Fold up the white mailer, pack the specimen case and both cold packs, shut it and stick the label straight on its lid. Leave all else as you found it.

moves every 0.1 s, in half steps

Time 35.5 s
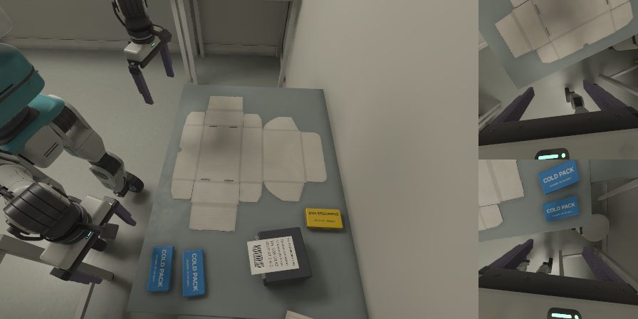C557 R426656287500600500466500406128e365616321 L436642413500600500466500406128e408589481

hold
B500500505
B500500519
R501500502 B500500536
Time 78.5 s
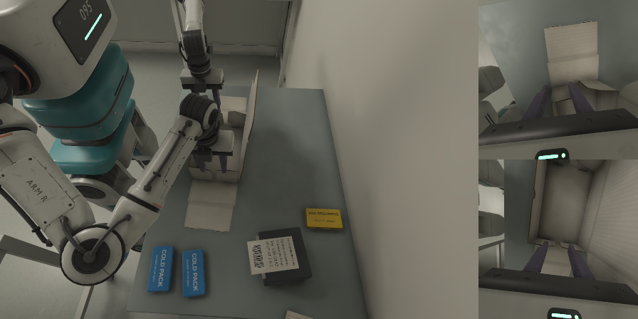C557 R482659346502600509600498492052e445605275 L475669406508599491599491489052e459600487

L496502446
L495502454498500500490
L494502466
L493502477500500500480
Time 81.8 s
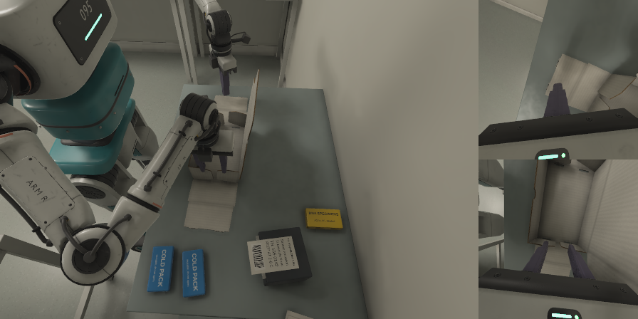C557 R482659346502600509600499492052e445605275 L489669438503600497534497406000e450587503

L534510546508588503500
L527516541506568501500
L516520532504544502500e498490504
L508516519502522502500e498496502
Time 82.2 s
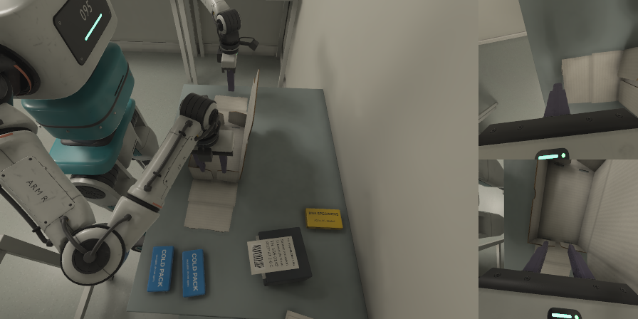C557 R482659346502600509600499492052e445605275 L494672446500600500490500400000e450585503

Le498498502
hold
hold
hold
L504520498
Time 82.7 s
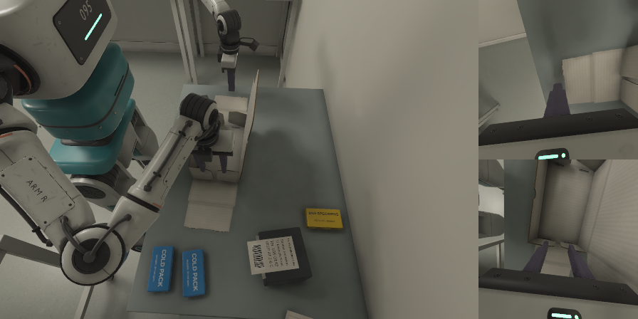C557 R482659346502600509600499492052e445605275 L494672446500600500489500401000e450585504

L505536495500502500500
L505532493
L503518492
L500508486
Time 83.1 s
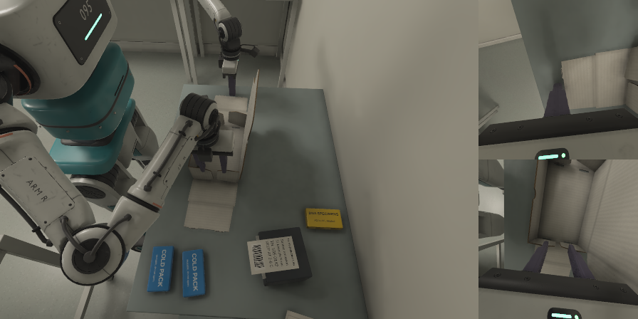C557 R482659346502600509600499492052e445605275 L494678446500600500488500401000e451587502

L500504480
L498500482
L499494490
L501488490
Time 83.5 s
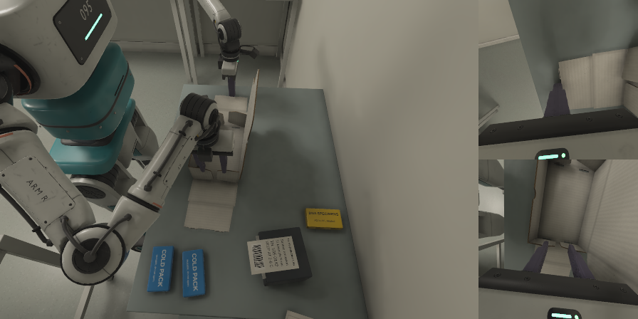C557 R482659346502600509600499492052e445605275 L494677444500600501488501401000e452587501

L501482490
L501476488
L500474486
L500474486
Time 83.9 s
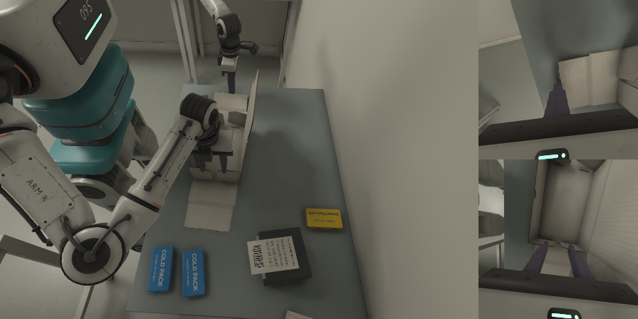C557 R482659346502600509600499492052e445605275 L494673443501600501488501401000e452586501

L500472482
L499470476
L498472468
L496474452
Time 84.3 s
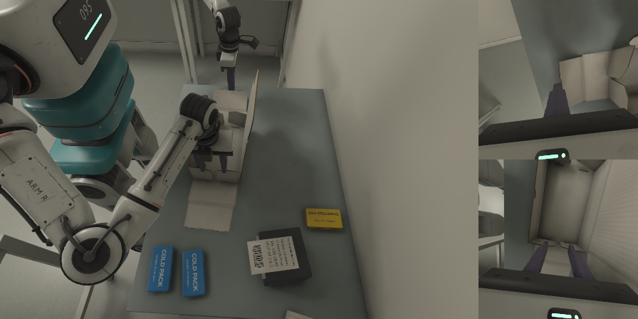C557 R482659346502600509600499492052e445605275 L494666440501600501488501401000e453584501

L495480438
L493494426
L493510426
L495516436
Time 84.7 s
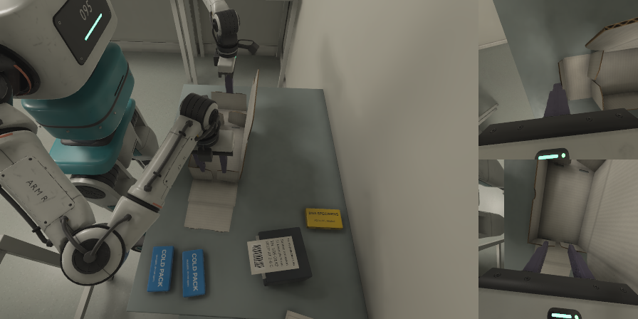C557 R482659346502600509600499492052e445605275 L492663427500600501488501401000e460585493

L496522448
L500530484
L505538522
L506546538
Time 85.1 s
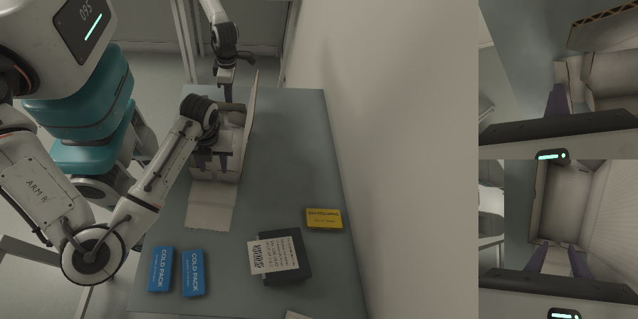C557 R482659346502600509600499492052e445605275 L492669423500600500488500401000e461588490

L506546532
L504532514
L502516496
L503506490
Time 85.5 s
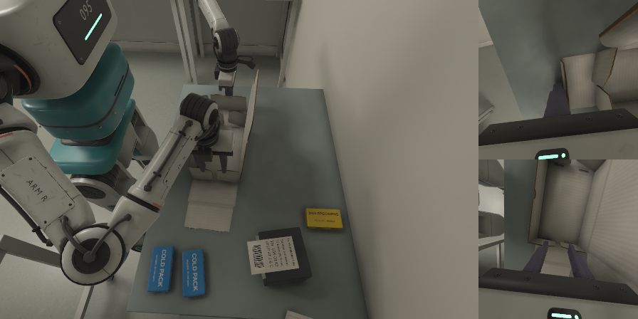C557 R482659346502600509600499492052e445605275 L492676427500600500488500401000e459590492

L503502488
L503496492
L501488494
L501476492492500503500
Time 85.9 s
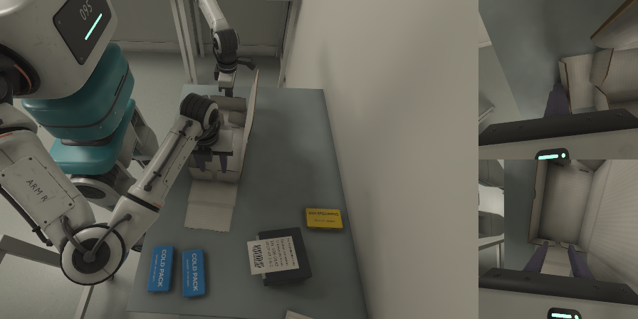C557 R482659346502600509600499492052e445605275 L492675426500600501488501401000e460590491

L503466488482500504500
L501460478470500503500
L499456470462500504500
L498460464458500505500
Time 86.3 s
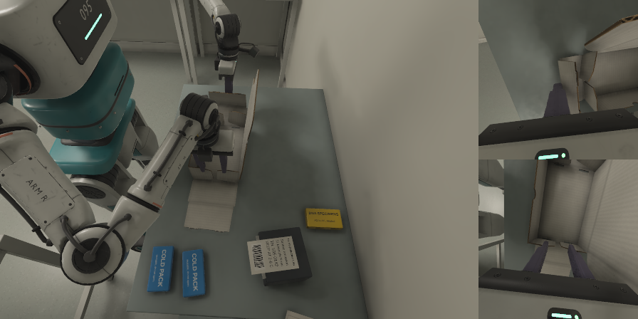C557 R482659346502600509600499492052e445605275 L492666423497598481489481402000e455588498

L497466460458500505500
L497474458458500505500
L497482460460500505500
L498488466464500504500
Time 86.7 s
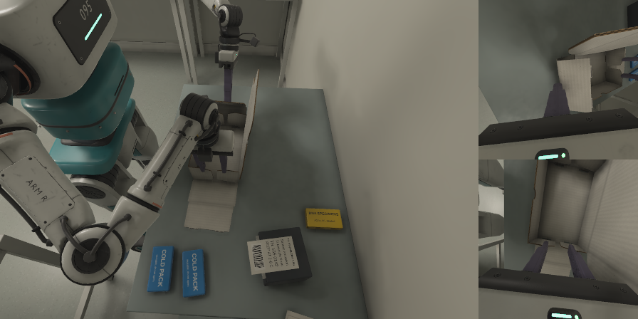C557 R482659346502600509600499492052e445605275 L491660416495590456490456411000e448590504

L499494472468500504500
L501498478470500503500
L502500484476500503500
L503500490486500502500e494502503
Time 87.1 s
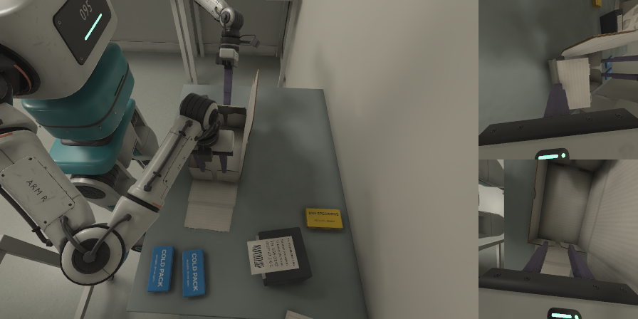C557 R482659346502600509600499492052e445605275 L490659411492576435491435425000e443593506

L503502494
hold
hold
hold
L504502498500498502540
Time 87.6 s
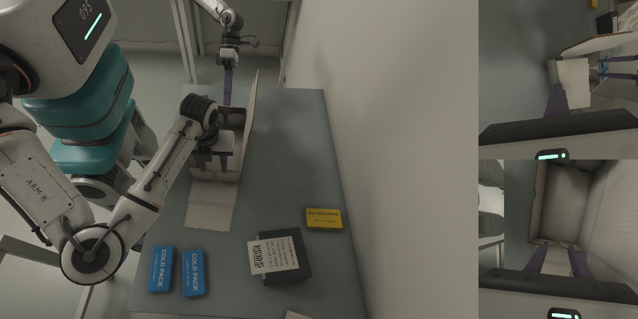C557 R482659346502600509600499492052e445605275 L490658410492574433491433426000e443593506

L504502498500498502540
L504504498502500500540
L502502498502500500540
L502502498500500500520
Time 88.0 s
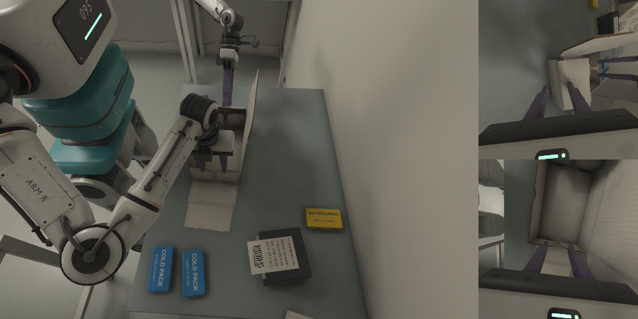C557 R482659346502600509600499492052e445605275 L490658410492575434491434426050e444593506

L502502500
L501500490
L498494470
L497496454500502502500
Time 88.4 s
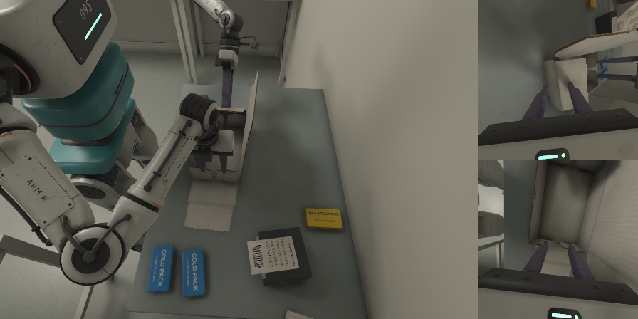C557 R482659346502600509600499492052e445605275 L490657406492575434491433426050e445593505

L496504450502502500500
L497512458510500499500
L499518472520500498500
L500524484528500495500
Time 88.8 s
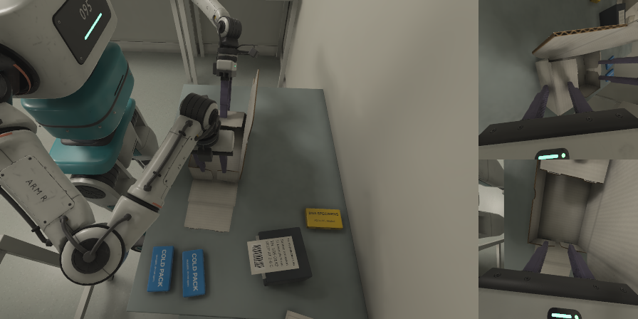C557 R482659346502600509600499492052e445605275 L489660398493581442490441420050e451594499

L501526492533498490500
L499528494534496484494
L499530494534496482500
L502530498532494480483
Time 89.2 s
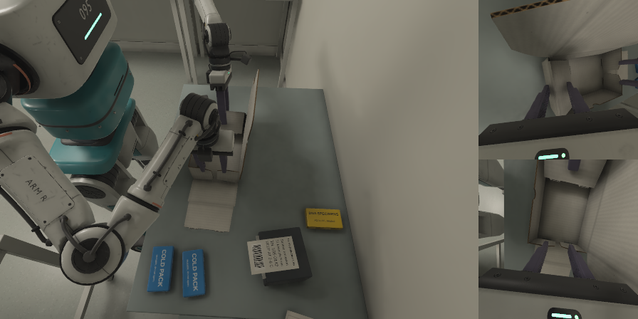C557 R482659346502600509600498492052e445605275 L489665399506594466487467407036e459591492

L502530496530494478500
L499530494526496479490
L500530500524496477490
L500530502518496478490
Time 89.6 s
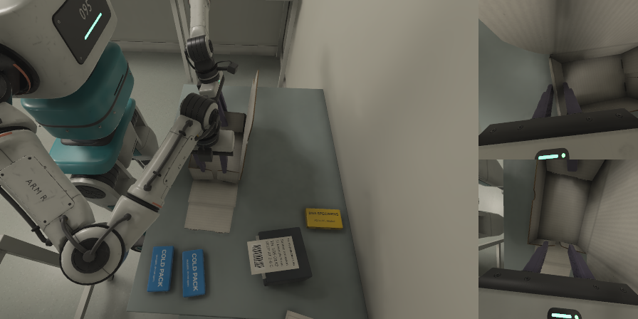C557 R483659346502600509600498492052e445605275 L489668400523596485486488402026e465592483

L501530508516496478490
L501530508510498481491
L501526510508498483500
R496520496 L501522506505500487497
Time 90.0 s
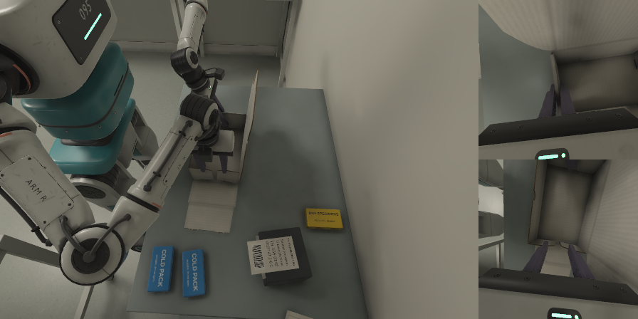C557 R483659346502600509600498492052e445605275 L490672401542591495488500401009e466595479

R496506496 L501516506
R500484514502506504460
R506462550510520499460
R515458573516542498460
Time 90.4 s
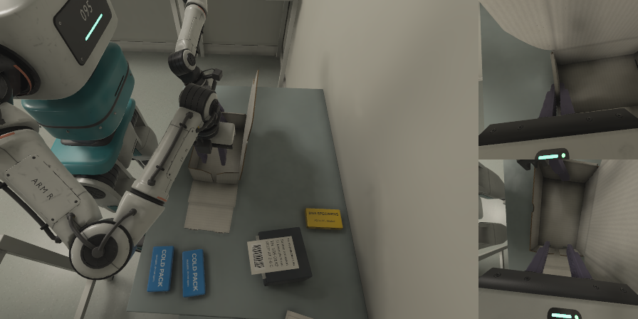C557 R483654352504599514598499481034e447605277 L490672401543590495488500401009e466596478

R517476575520566502460 L499514506500500502496
R517492573523580505477e507526529
R514496571523584509500
R518498570526584513500
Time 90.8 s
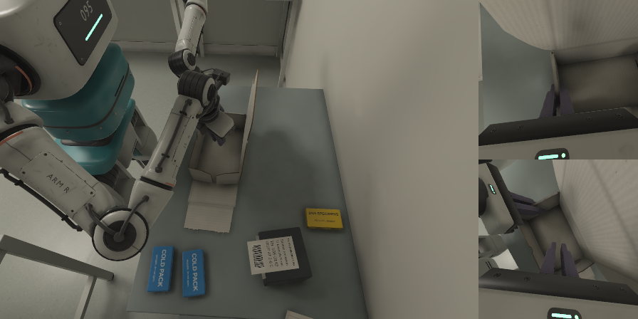C557 R486651366510596525576509435013e450610285 L490672402543590495488500401008e466596479

R522500570528584515500
R524502568528582517500
R528504565531582521500
R531504573526572519500
